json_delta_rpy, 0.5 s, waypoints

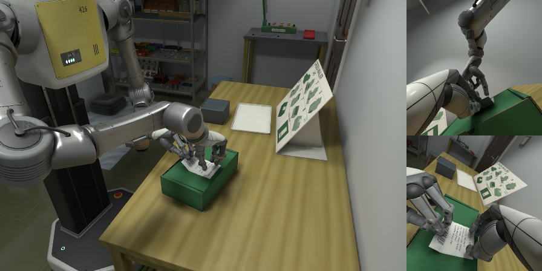R 593 -10 867, 0 0 -100, 35 94 0, 27, tips 15 29 134, 26 72 135, 6 73 135, -11 44 71. L 510 -1 863, 79 -11 -61, -61 -1 -79, 0, tips 17 -44 134, 26 -56 136, 7 -57 134, -11 -46 60. Base. Camera 875 -633 1403, -37 76 -54, 90 44 0

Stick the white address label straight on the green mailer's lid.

{"right": {"position": {"x": -0.9, "y": -0.5, "z": -19.9}, "grip": 0.27, "thumb": {"thumb_x": -0.1, "thumb_y": 0.1, "thumb_z": 0.0}, "index": {"index_x": 0.1, "index_y": 0.8, "index_z": 0.1}, "ring": {"ring_x": 0.0, "ring_y": 0.0, "ring_z": 0.1}}, "left": {"position": {"x": -3.7, "y": -4.4, "z": 0.4}, "thumb": {"thumb_x": -4.0, "thumb_y": -8.1, "thumb_z": -3.2}, "index": {"index_x": -1.2, "index_y": 4.0, "index_z": -1.4}, "middle": {"middle_x": -0.4, "middle_y": 3.0, "middle_z": -1.5}, "ring": {"ring_x": 0.0, "ring_y": 0.0, "ring_z": -0.1}}}
